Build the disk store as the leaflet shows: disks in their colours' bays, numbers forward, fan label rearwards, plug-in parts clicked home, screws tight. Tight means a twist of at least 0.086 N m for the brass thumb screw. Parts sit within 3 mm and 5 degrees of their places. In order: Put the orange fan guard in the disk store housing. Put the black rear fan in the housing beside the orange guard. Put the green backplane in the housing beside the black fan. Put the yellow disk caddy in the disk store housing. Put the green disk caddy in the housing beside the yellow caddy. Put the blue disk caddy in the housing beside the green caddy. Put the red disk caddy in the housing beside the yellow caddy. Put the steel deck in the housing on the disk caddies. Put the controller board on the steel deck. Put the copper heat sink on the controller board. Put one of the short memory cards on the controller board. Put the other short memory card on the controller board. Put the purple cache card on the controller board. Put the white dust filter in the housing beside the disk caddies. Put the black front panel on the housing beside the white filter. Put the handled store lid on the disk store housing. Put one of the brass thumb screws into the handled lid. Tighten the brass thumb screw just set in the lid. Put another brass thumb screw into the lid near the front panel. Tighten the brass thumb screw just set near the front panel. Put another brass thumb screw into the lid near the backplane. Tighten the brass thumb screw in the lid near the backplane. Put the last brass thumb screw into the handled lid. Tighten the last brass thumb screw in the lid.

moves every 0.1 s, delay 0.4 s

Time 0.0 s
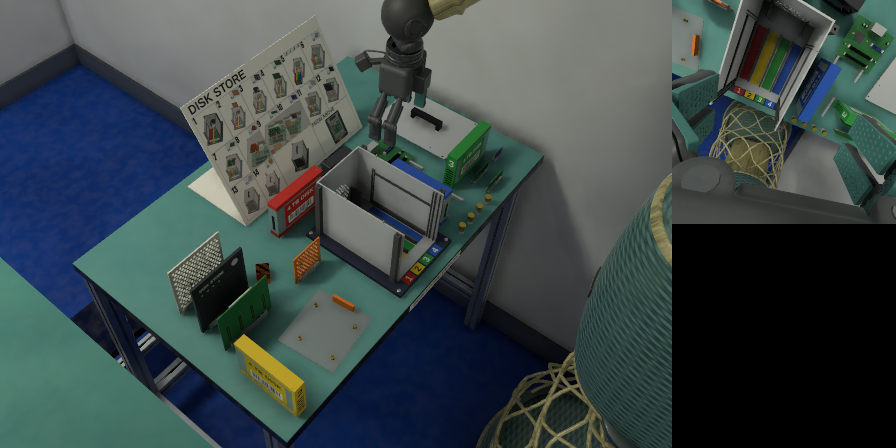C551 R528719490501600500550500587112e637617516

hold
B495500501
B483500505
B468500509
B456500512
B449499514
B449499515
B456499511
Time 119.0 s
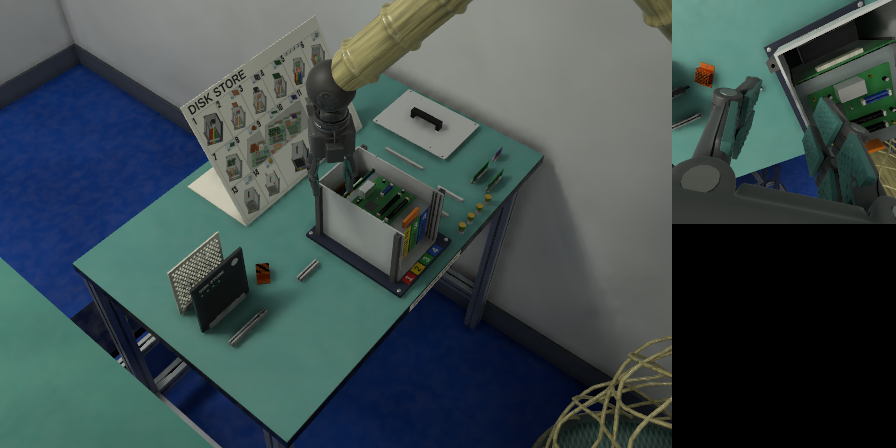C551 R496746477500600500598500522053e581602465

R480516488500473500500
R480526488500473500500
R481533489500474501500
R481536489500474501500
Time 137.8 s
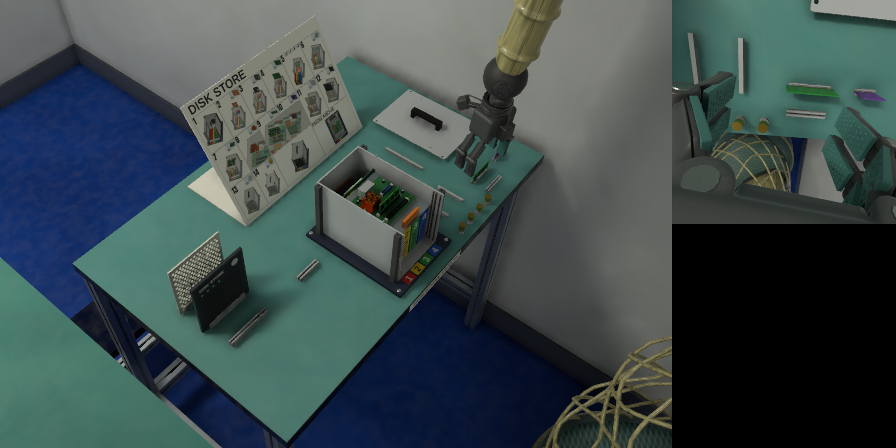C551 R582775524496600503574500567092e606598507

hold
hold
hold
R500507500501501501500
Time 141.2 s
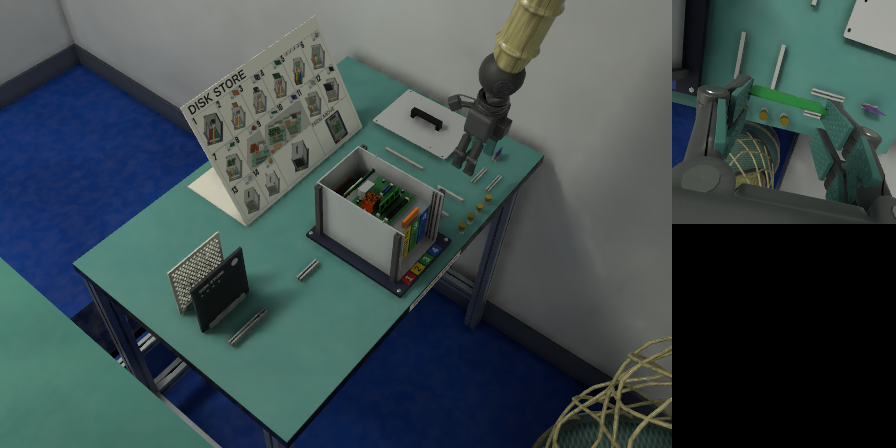C551 R572762512494600506564499577066e608590497

R467479467499500499500
R465487465498500499500
R463493464498500499500
R463498464498500499500
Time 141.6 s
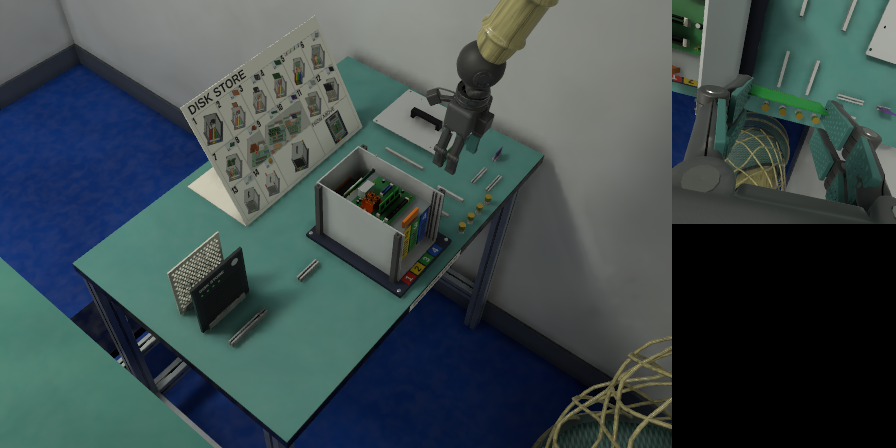C551 R561749501495600505564499577066e614582488

R465503464
R474517473499500500500
R484529484
R493530494
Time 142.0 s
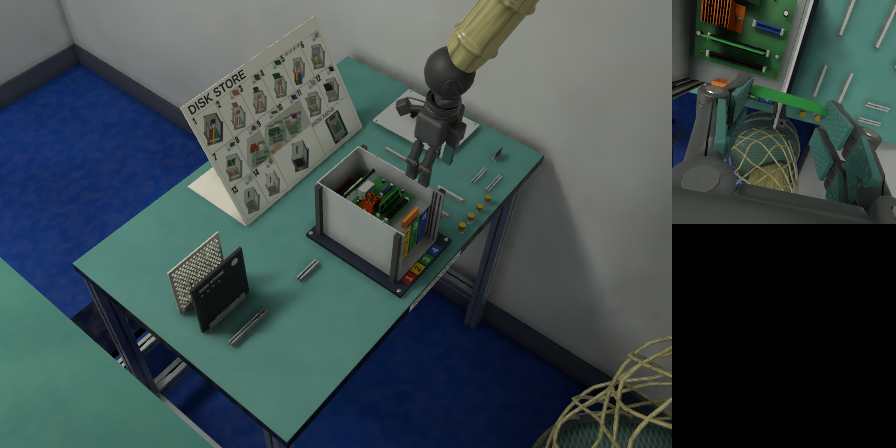C551 R543743484498600503564499577066e609582479

R498522500
R501511500
hold
hold
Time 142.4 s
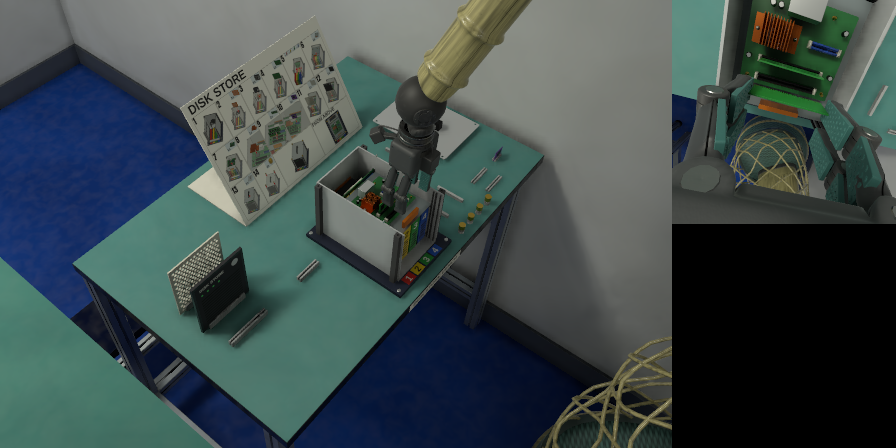C551 R533751474499600502564499577066e597588472

hold
hold
hold
hold
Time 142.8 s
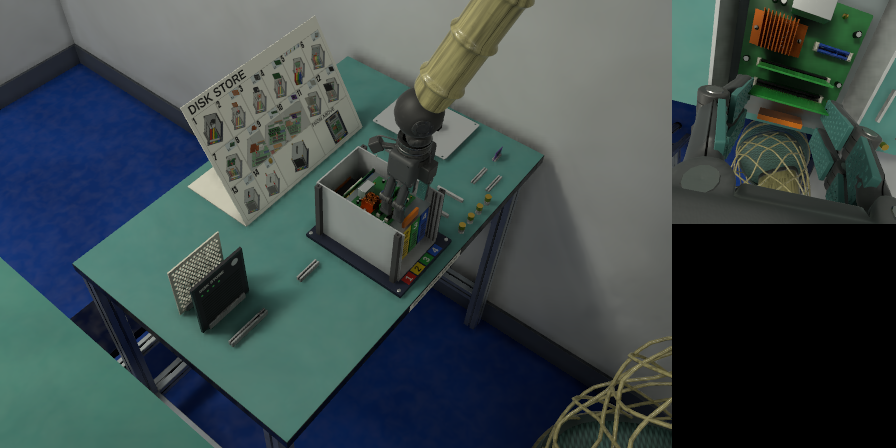C551 R533755474498600502564500577066e593592472

R500500501
R500500501
hold
hold
R501504499
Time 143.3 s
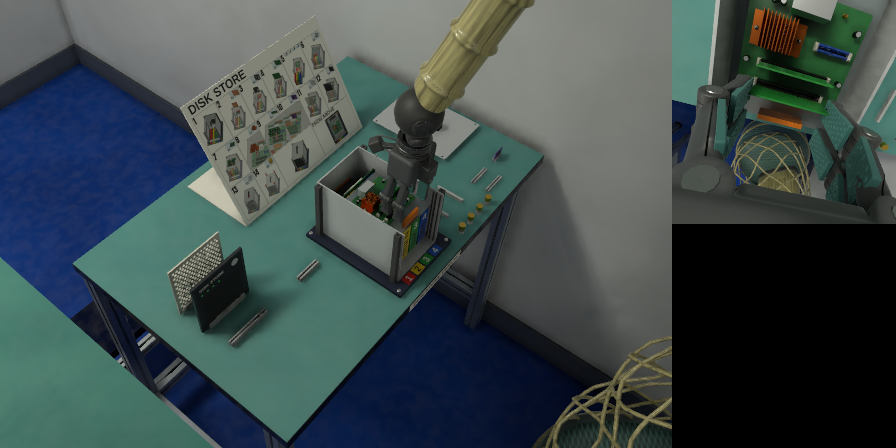C551 R533755474498600502564500577066e593592472

R501508499501499500500
R500509500
R500507500
R500508500
R500511500e494507504
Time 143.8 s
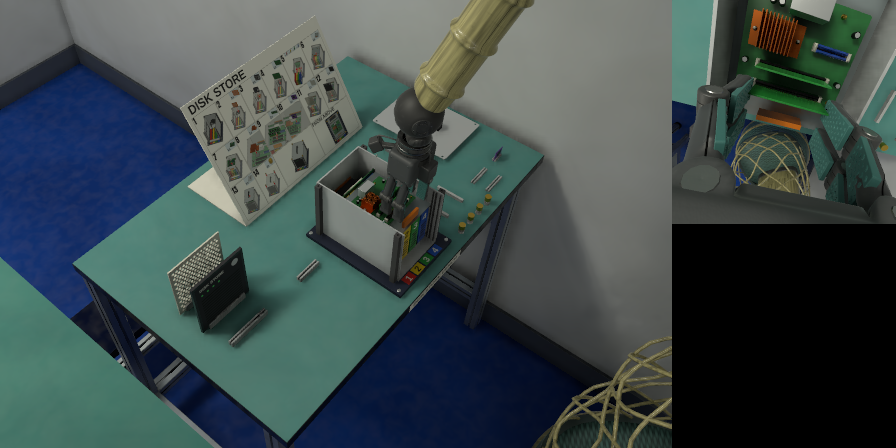C551 R533756474498600502564500577066e592592472

R500510500
hold
R500504500
R500502500
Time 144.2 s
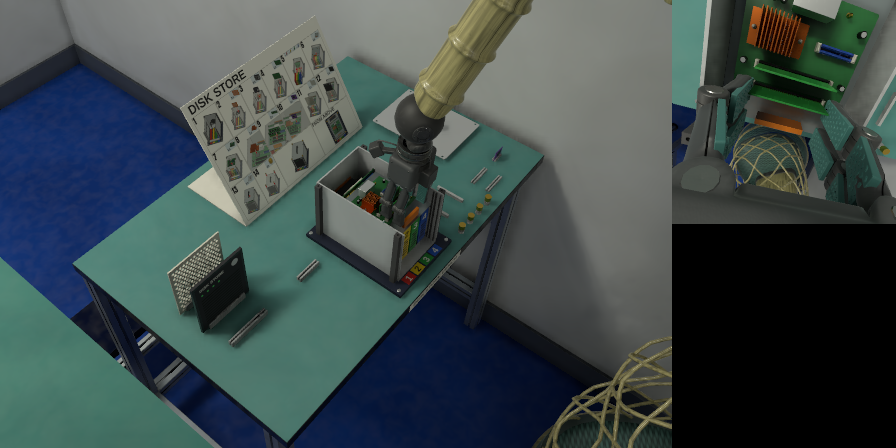C551 R534758474497600503563499577066e590594471

R500501500
hold
hold
R500501500500500500512
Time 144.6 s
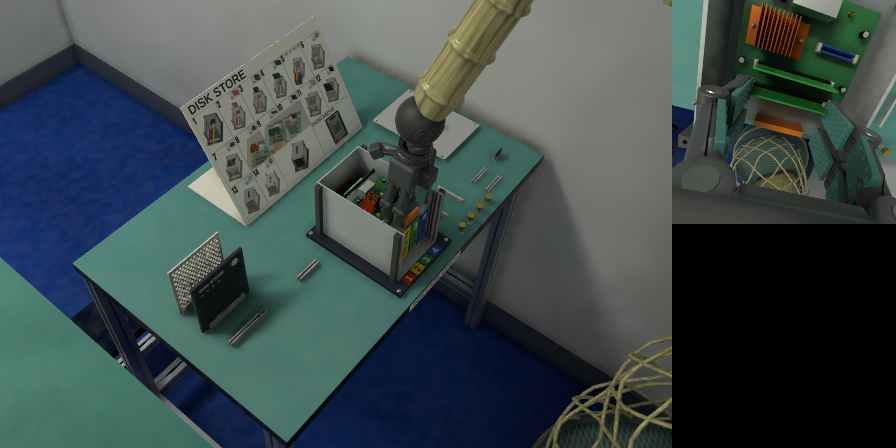C551 R534759474497600503563499577066e590594471

hold
hold
hold
R501496499
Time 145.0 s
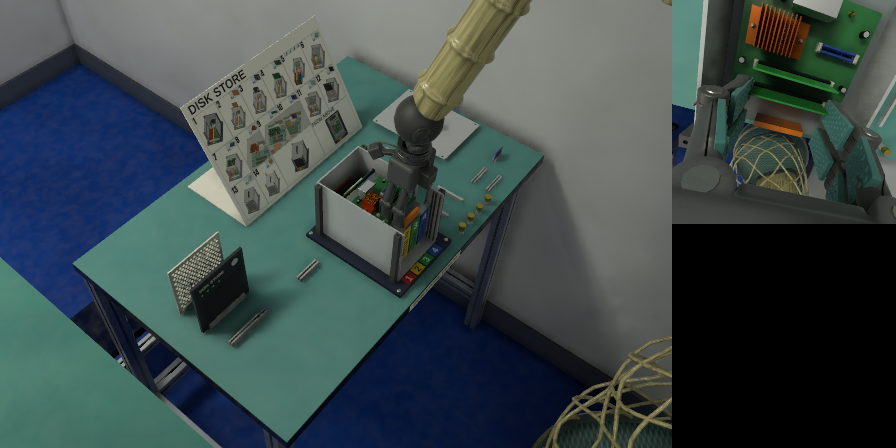C551 R534759474498600503563499577066e590594472

R501489499
R500480500
R500472500
R500467500
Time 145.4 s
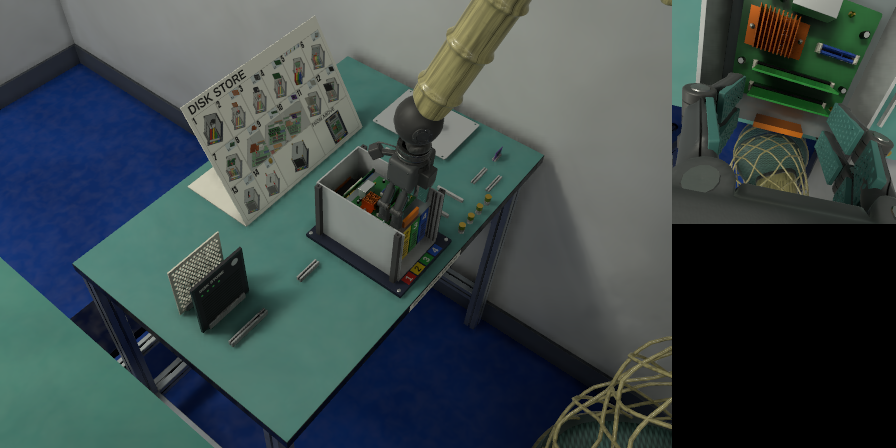C551 R534760474498600503563499577079e590595472

R500465499
R500470499
R500479500
R500488500
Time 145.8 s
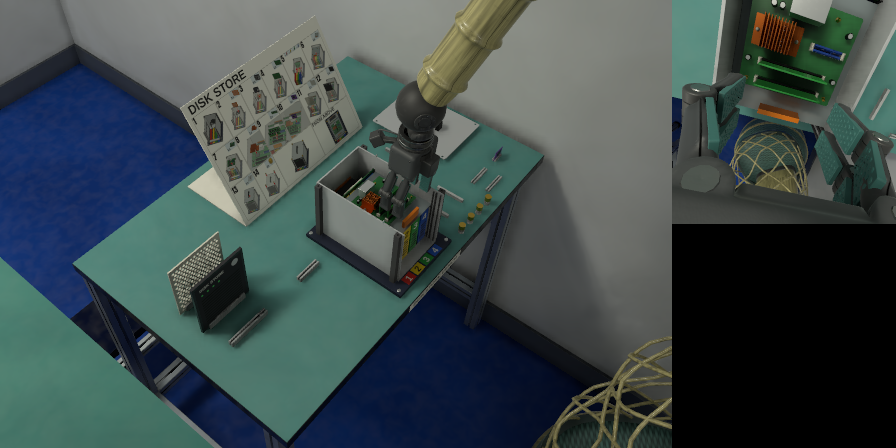C551 R534750474498600503563499577079e595590472

hold
hold
hold
hold
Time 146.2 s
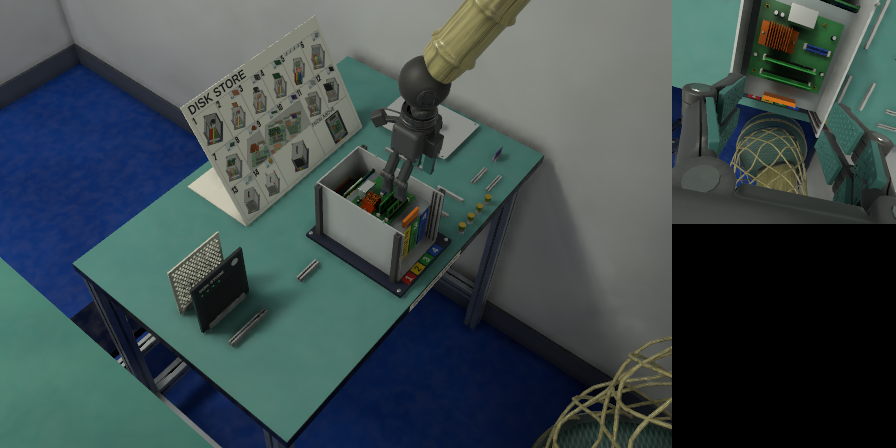C551 R534739474498600503563499577078e604583472

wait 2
R501500501
R502500503500499500500
R503500505500497500500
R504501506500496499500e501500502
R505502507500496499500e500500499
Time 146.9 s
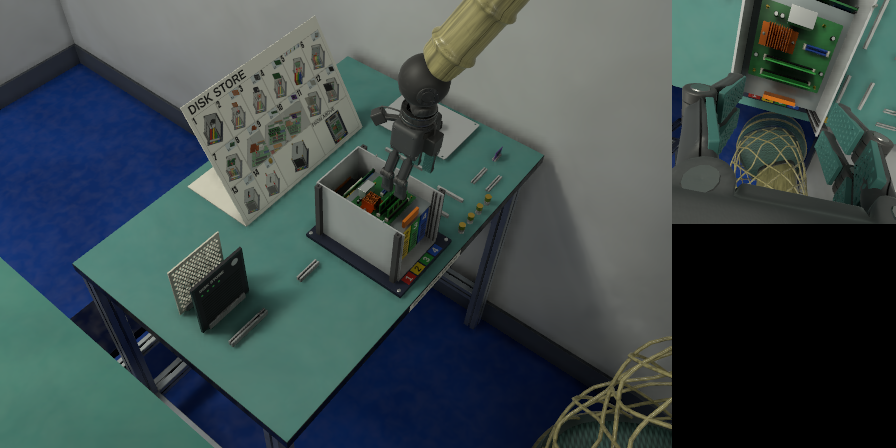C551 R534738474498600503563499577079e605582472

R506502509500495499500e500500500
R507502511500494499500e501499501
R508502512499494499500e501499501
R509502513499493499500e501499501
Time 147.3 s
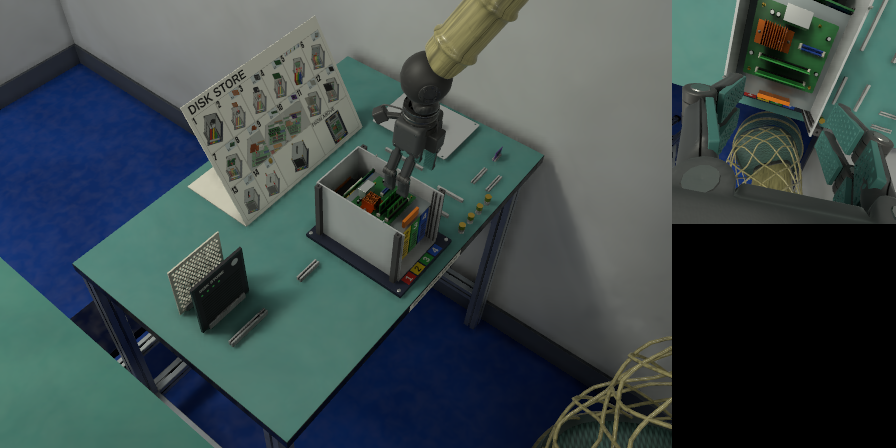C551 R535738477498600503560499580079e606582473

R510502514500492499500e501499501
R511503515500491499500e501500501
R512503517499490499500e501500501
R512502518499490499500e501500501
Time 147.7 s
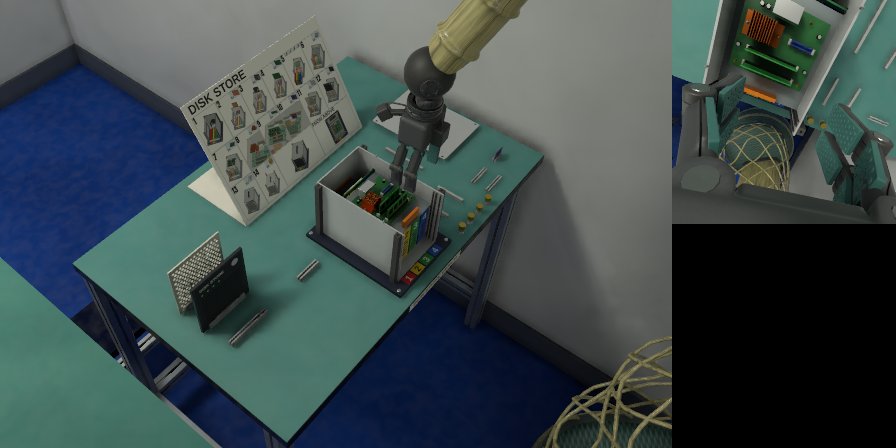C551 R538739481499600502553499585079e606582474

R513502518500490499500e502499501
R514502519500489499500e502500501
R515502519499488499500e501500500
R516502520499488499500e501499500
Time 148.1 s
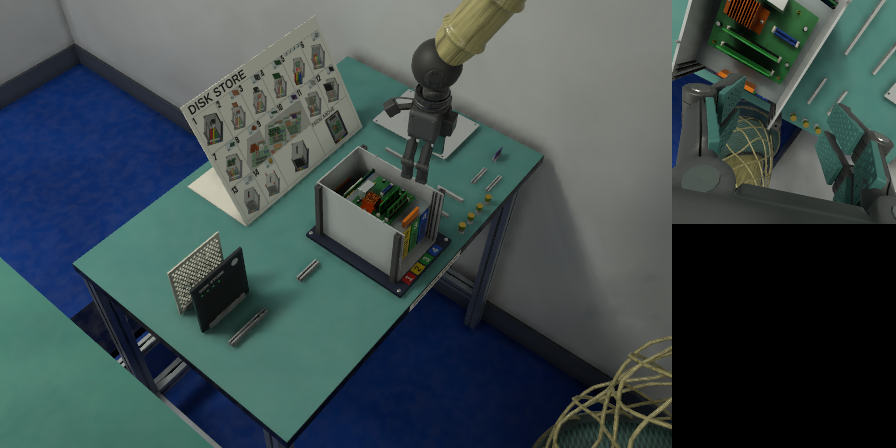C551 R542741488501600501541499591079e607582475

R516501520500488499500e501499501
R517501520500488500500e502499501
R517501521499487500500e502499500
R518501521499487500500e502500500
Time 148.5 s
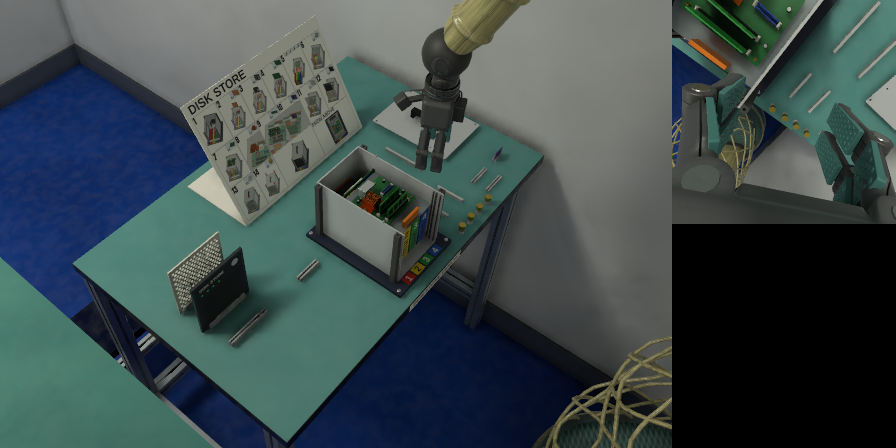C551 R548741495502600500528500596079e608582476

R518500521500487500500e502499501
R518500521500487500500e502499501
R519499521500486501500e501499500
R519499520500486501500e501499500
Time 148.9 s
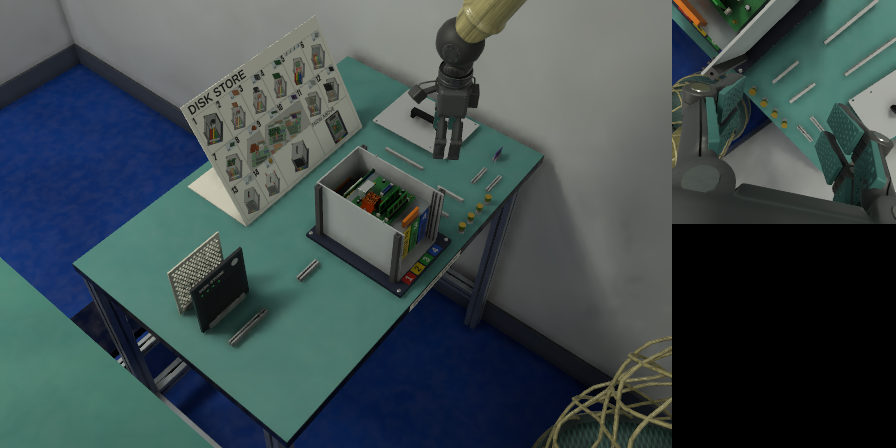C551 R555742504502600498509501600079e609581477

R519499520500487501500e502499500
R519499520501487501500e502500500
R519499519501487501500e502499500
R519498518501488501500e501499500
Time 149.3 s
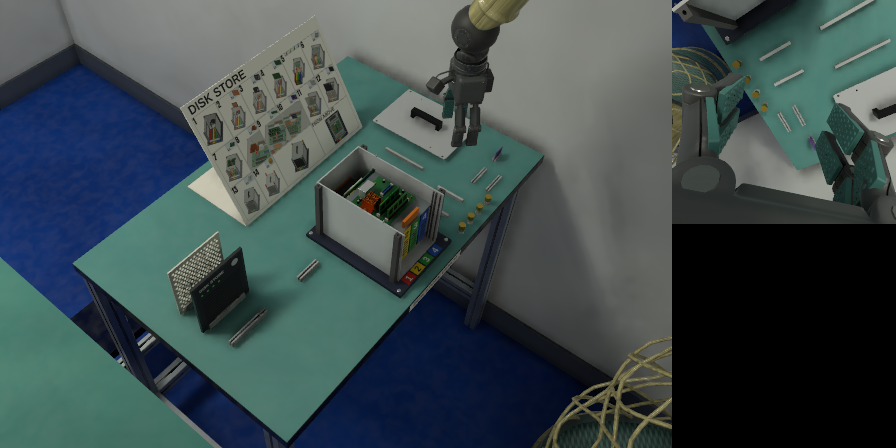C551 R564742515502600497486503599079e610581478

R518498518501488501500e501499500
R518498518501488501500e501499500
R518498517502488501500e501499500
R517498516502489501500e501499500
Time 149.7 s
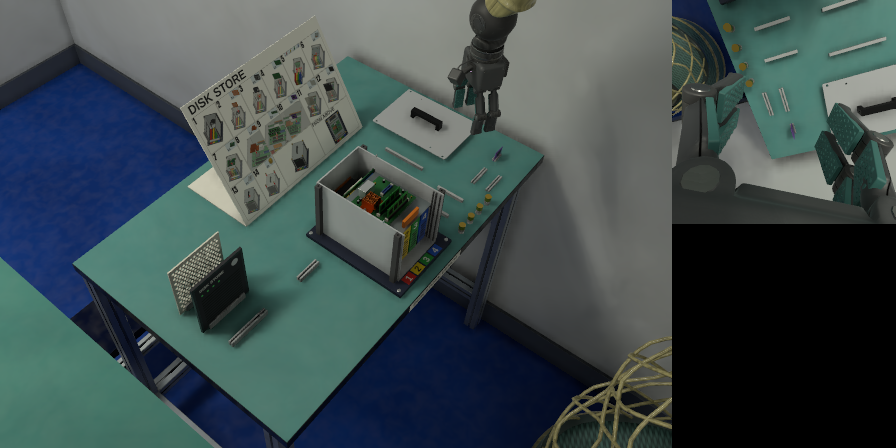C551 R572742524500600498467502594079e612580479

R517497514502490501500e501499500
R517497513502490501500e501499500
R516497513502490501500e501499500
R515497512502491500500e501500500
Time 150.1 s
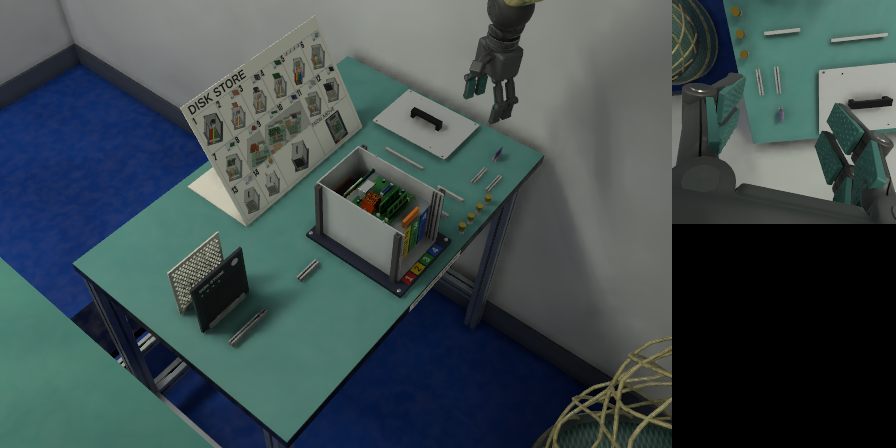C551 R580741532498600499450500587079e613580480

R514497511502492500500e501500500
R512498510502493501500e501500500
R511498509502493501500e500500500
R511498508501494500500e500500499
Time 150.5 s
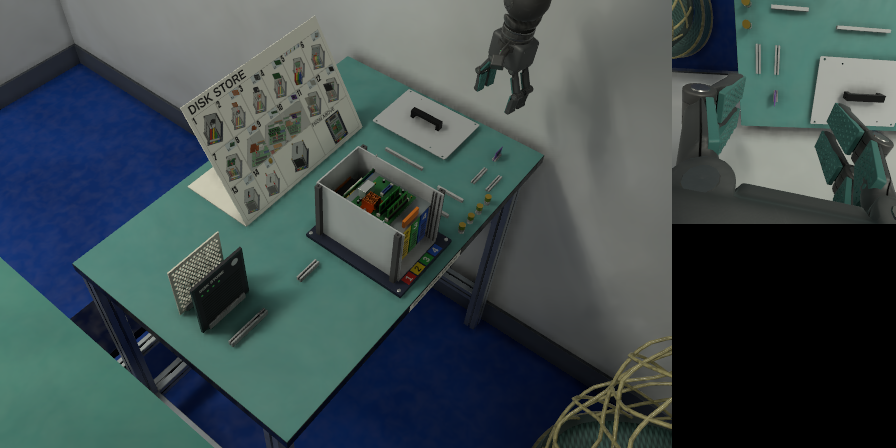C551 R587740538496600501437497578079e614579480

R510497507501495500500e500500499
R508498505501495500500e501500500
R507498504501496500500e500499500
R505499504501497500500
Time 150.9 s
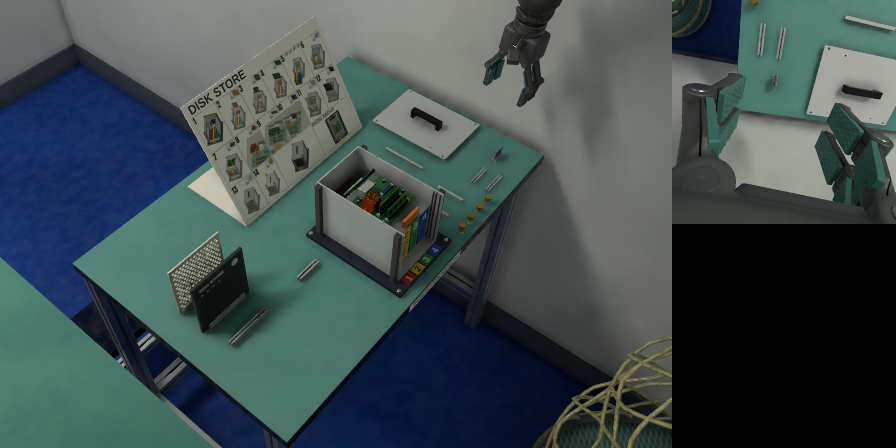C551 R593739542495600503429494570079e615579481

R504499503501498500500
Re499500498
R501499500
hold
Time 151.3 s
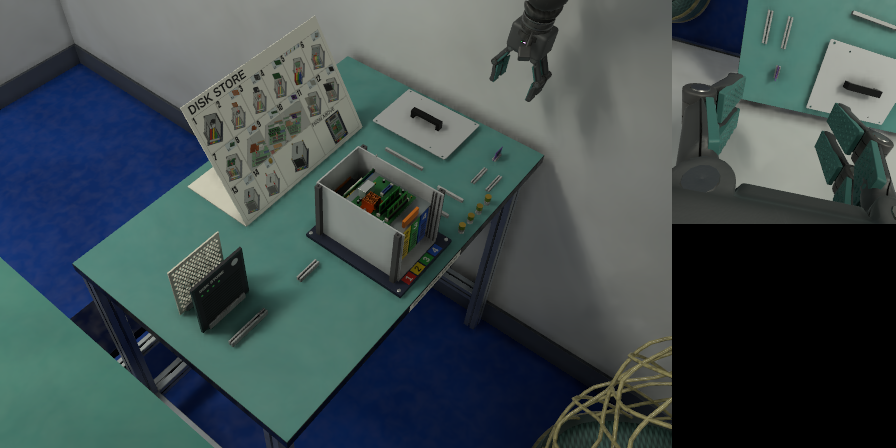C551 R597738545494600504424493565079e616579481

hold
hold
R501508500500499500460
R500517499500499500460
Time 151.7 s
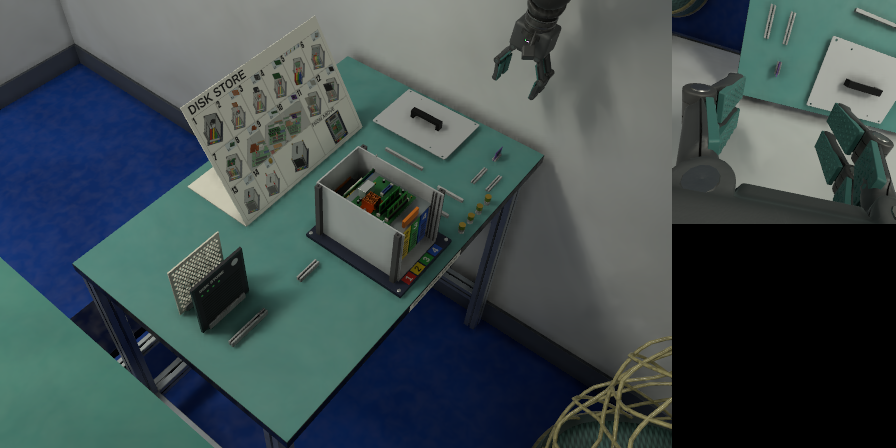C551 R598738546494600504423493563079e616579481

R500528500500500500460
R500537500500501500476
R500542500e494523540
R499544500e495526542
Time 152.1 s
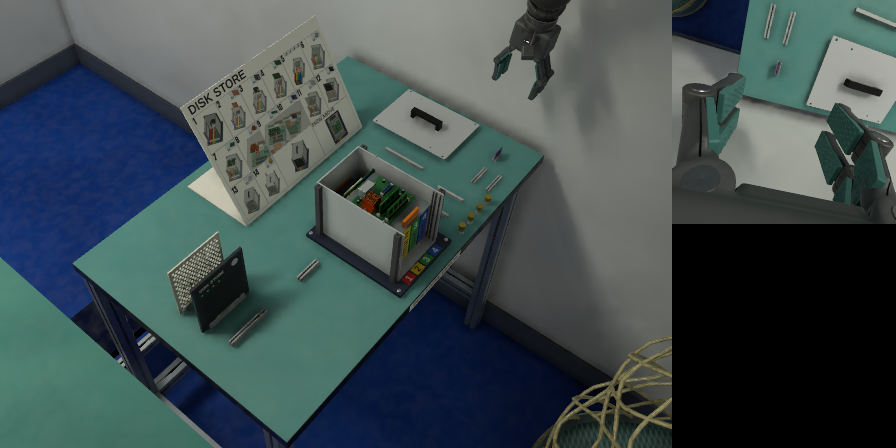C551 R598739546494600504422493563076e616579483

R500545499e498528545
R501544499
R501541499
R500536499
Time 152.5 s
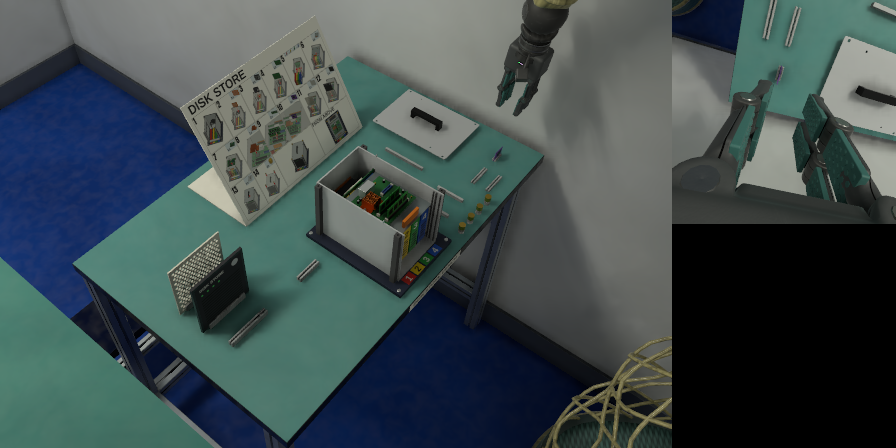C551 R598754546494600504423493563032e614587497

R499526499
R500516499
R500507499
hold
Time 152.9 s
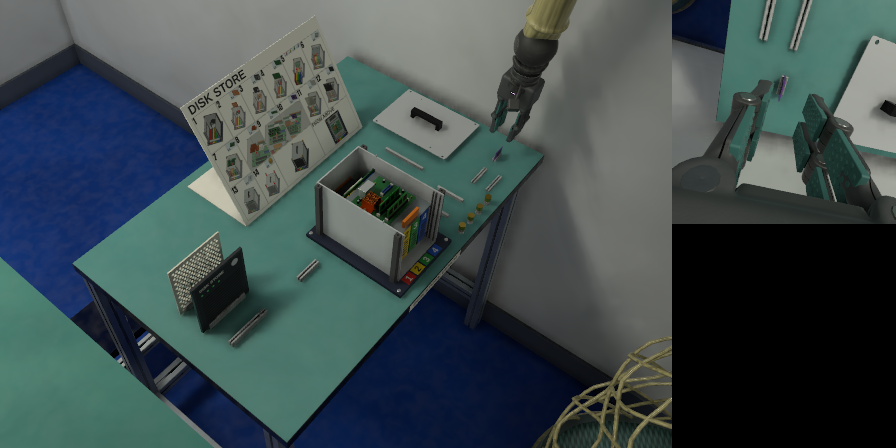C551 R598772546495600504423493563032e613600516

hold
hold
R500508499500500500495
R499516499
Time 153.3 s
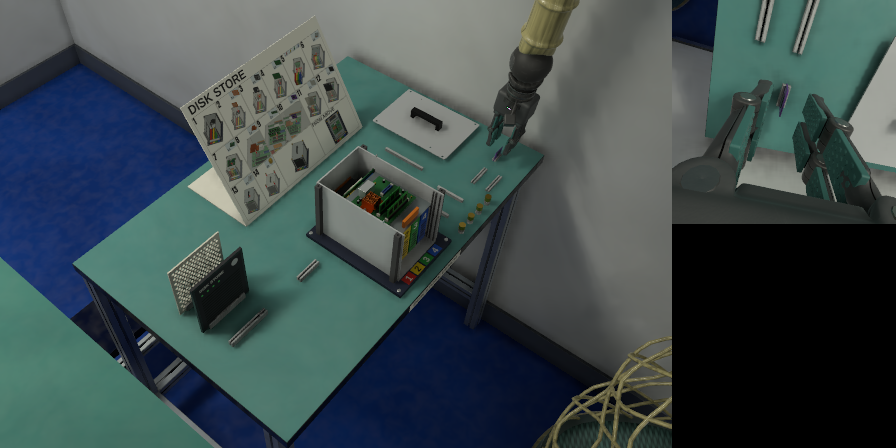C551 R598782546495600504423493563032e613607524

R499519500
R499516500
R500508499
hold
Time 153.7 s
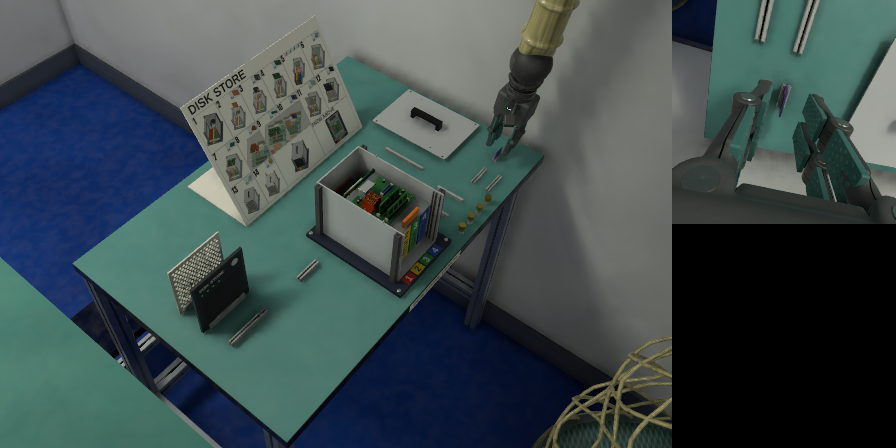C551 R598784546494600504423493563032e614608525

hold
R500499499500500500473
hold
hold
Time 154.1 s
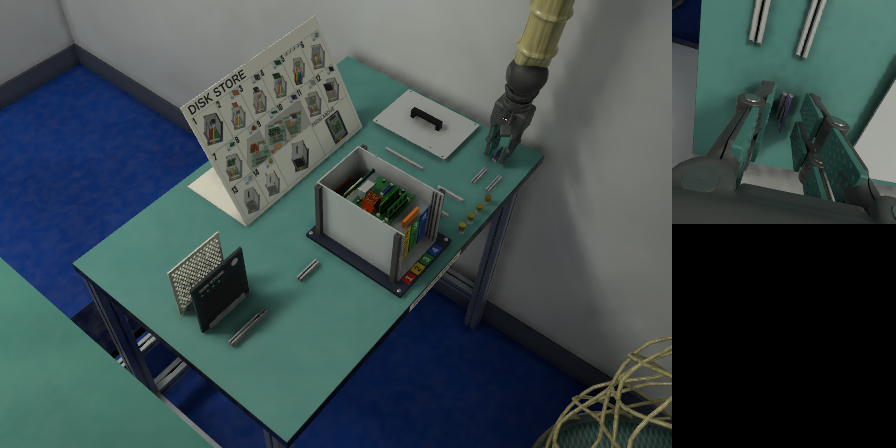C551 R597790546495600504423493563027e613614530

hold
hold
hold
R501490499
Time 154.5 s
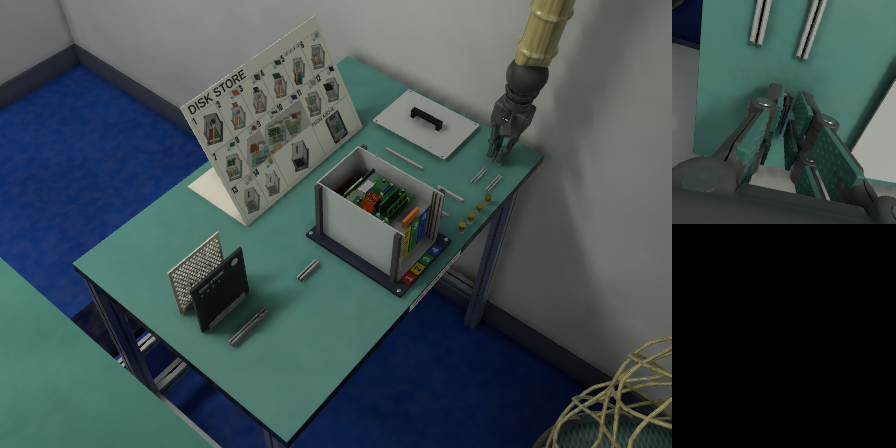C551 R597790546494600504423493563002e613613530

R499480498
R492472491
R482468484500500499500
R473470478e467477443
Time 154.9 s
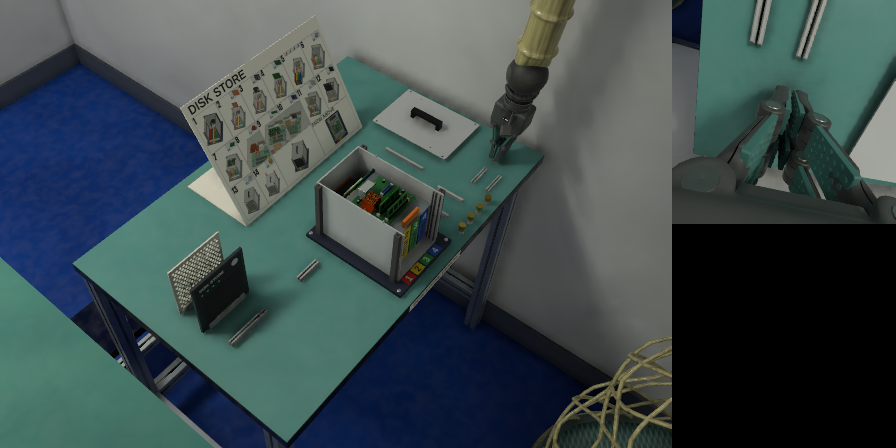C551 R597790546494600504423493563002e613613530

R467474473e464483439
R464476471499500499500e467486439
R464476472499500499500e472489439
R465476472499500499500e476491439
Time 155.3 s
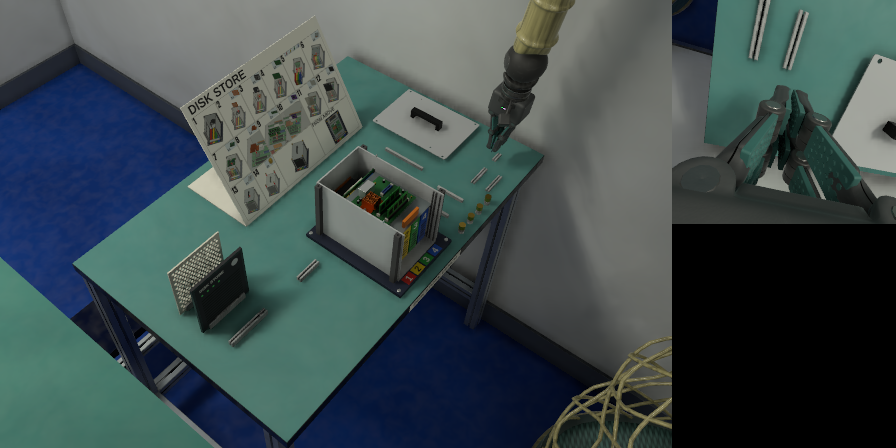C551 R592778542495600504423493563002e610604518

R464476471499500499500
R464476471
R464477472
R465477472499500499500
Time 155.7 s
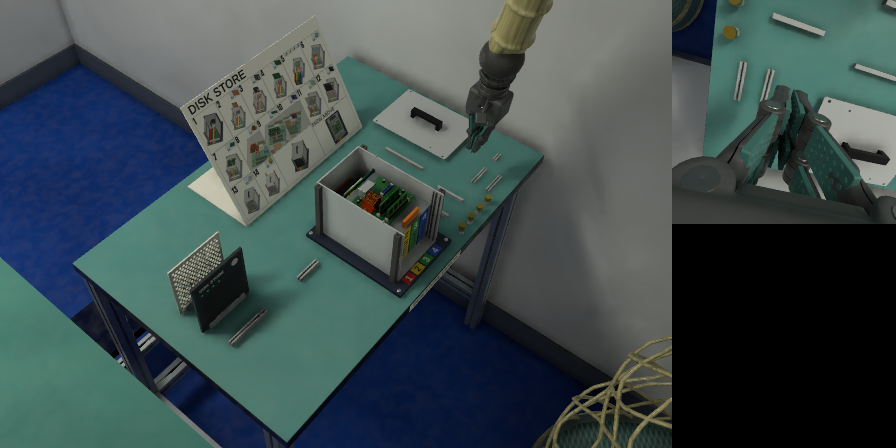C551 R577767530497600503423495563002e595597491

R465476472e491501444
R464476472499500499500e494502448
R464476472e497502453
R465478472e498504457
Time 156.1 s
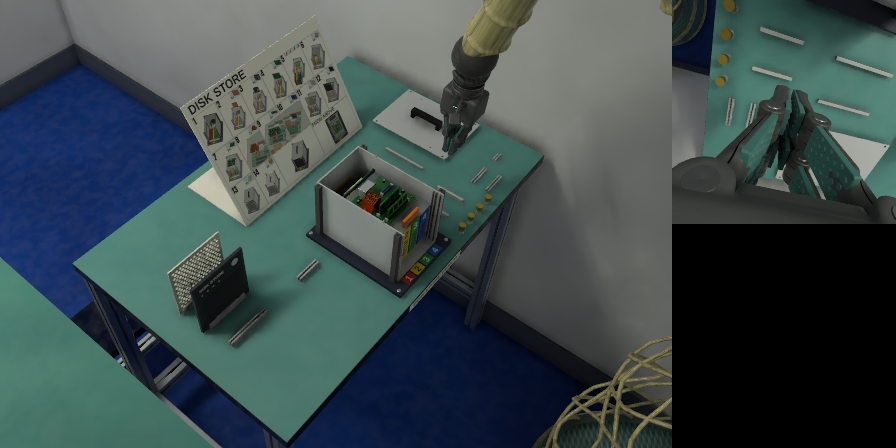C551 R563758519497600503423496563002e588594465

R464481471499500499500
R462489469e498506476
R462499470e496506490
R471515479499500500500e489512499
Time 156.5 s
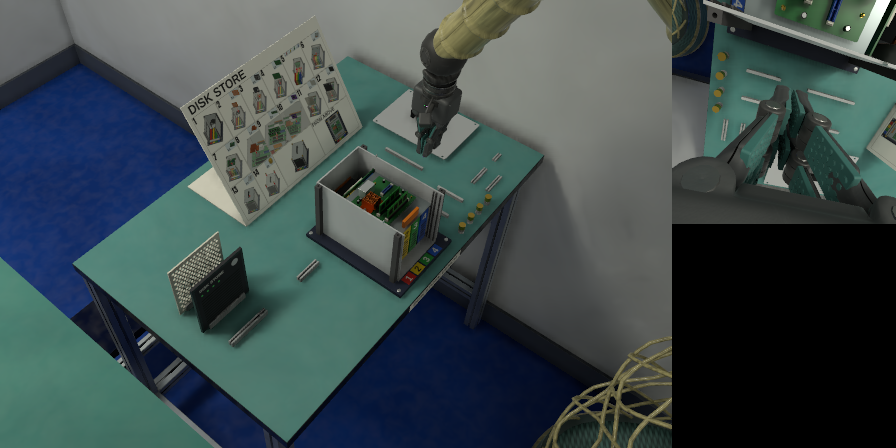C551 R545747505499600502423498563002e585595441

R482528488e483518505
R492530494e485515509
R498521498e490509508
R501510500
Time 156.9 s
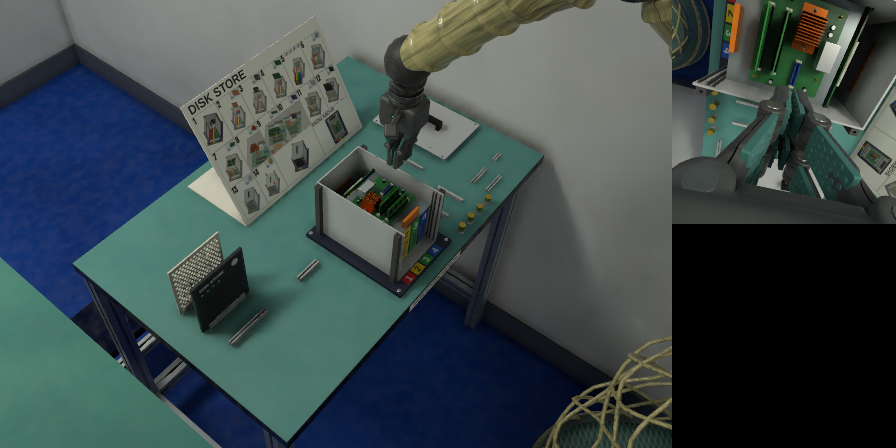C551 R531743493501600502423500563002e583598429

hold
hold
hold
R501504500
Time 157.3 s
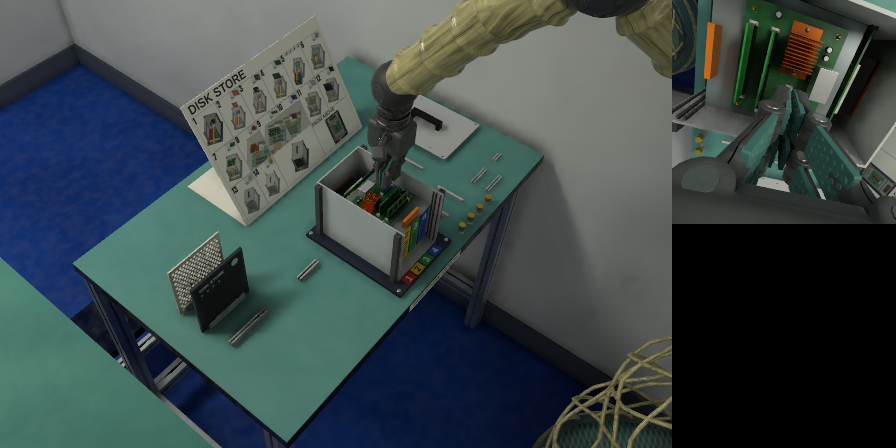C551 R526754490501600501423500563002e577605431

R501508500
R500509500
R500508500
R500508500
R500510500
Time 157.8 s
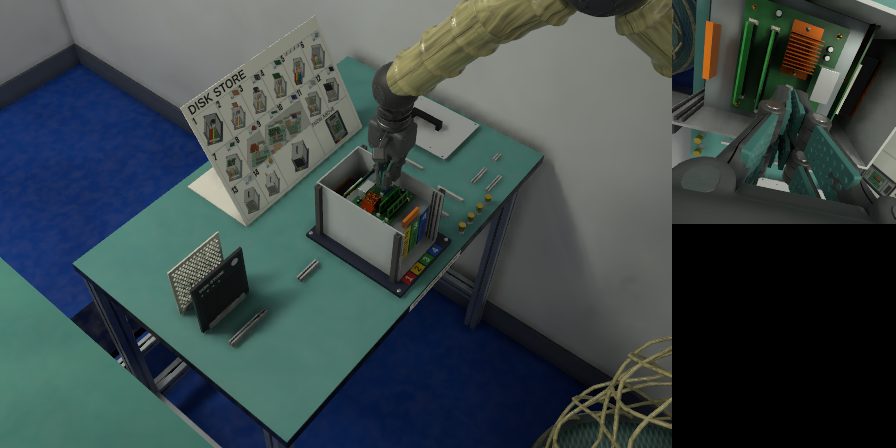C551 R526756490501600501423500563002e576605432

R500508500499499500500
hold
R500504500500500500500
R500502499
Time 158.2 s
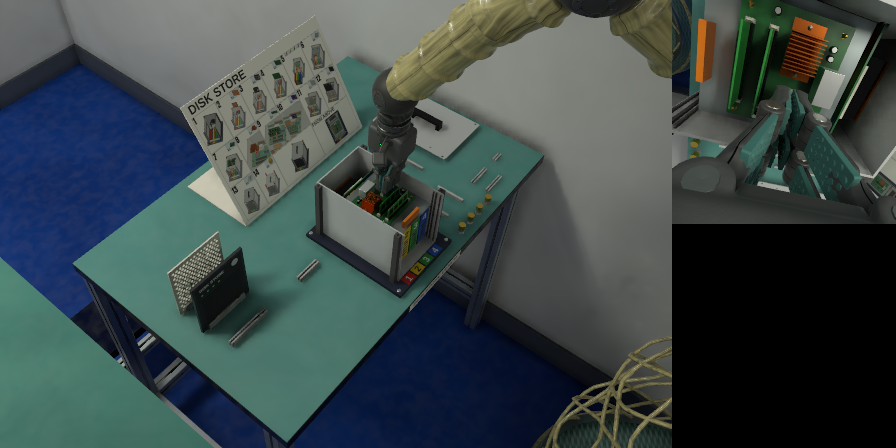C551 R526758490500600501423500563002e575606433

R500501499
hold
hold
R500501500500500500510
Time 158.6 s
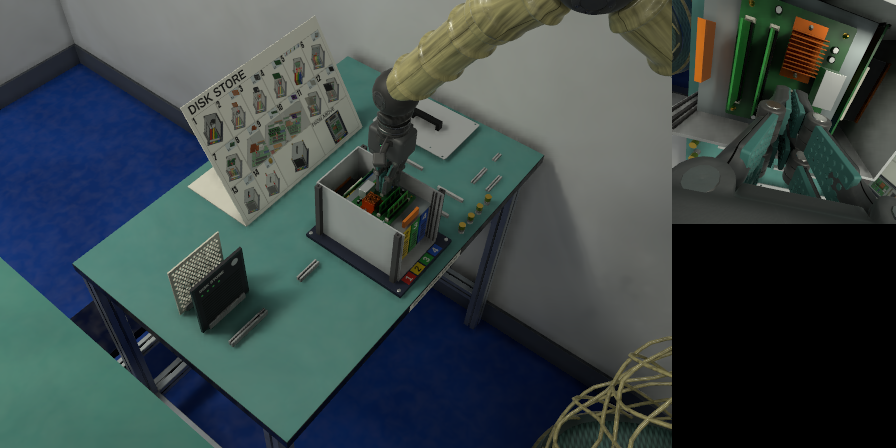C551 R526759490500600500422500563002e575606435

R500501500500500500507
hold
hold
R501494499e502499494
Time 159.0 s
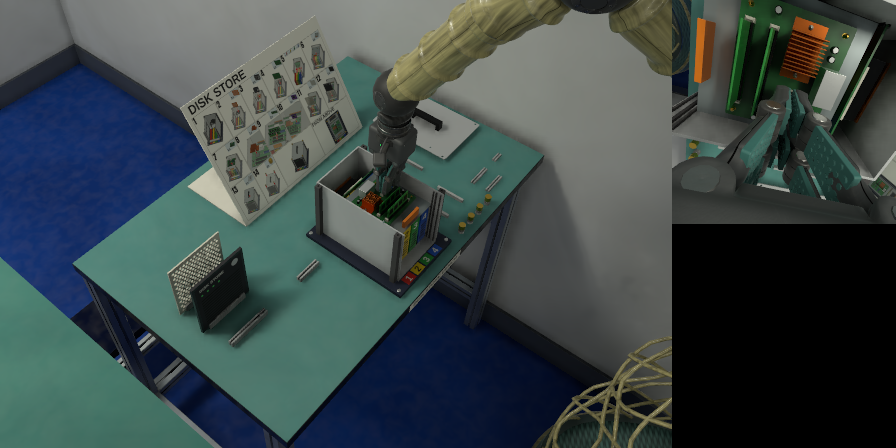C551 R526759490500600500422500563002e575606435

R502485498
R501475498
R500466499
R488470494500500500519e512488492
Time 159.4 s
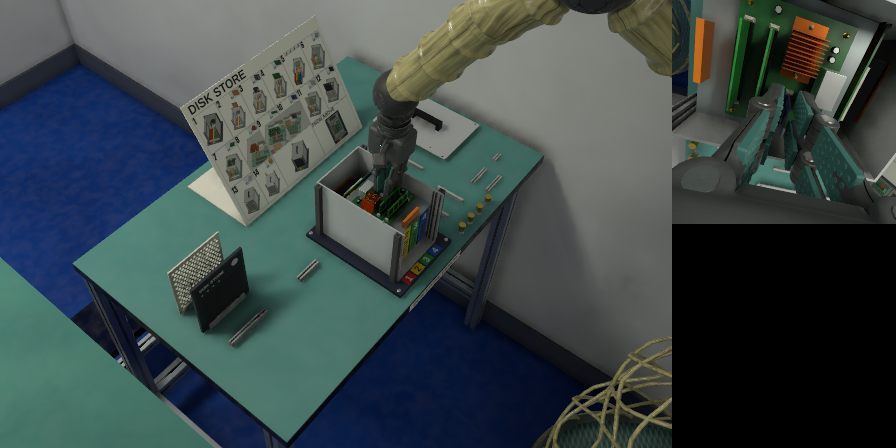C551 R526759490500600500422500563013e575606435

R469484485e502498500
R456496479e492509499
R452501478e489512502
R453500477e487515499
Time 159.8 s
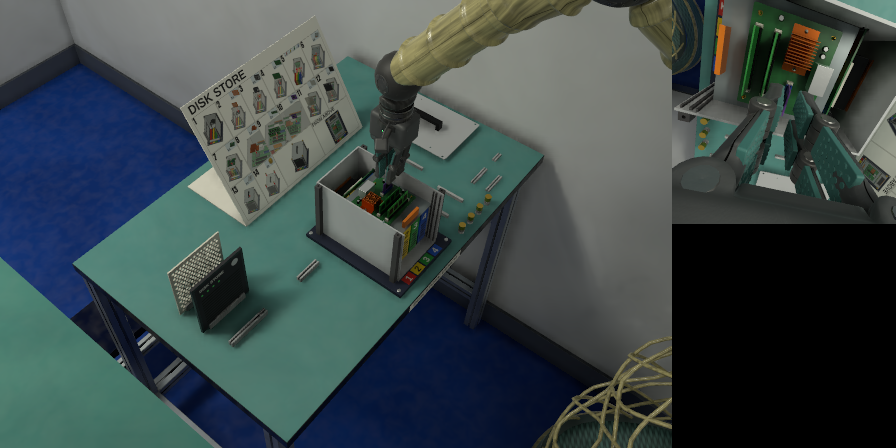C551 R526747490500600500422500563013e580601430

R454499478e487515500
R454500478e487516503
R453501478500500501500e486520499
R453502478e484523495
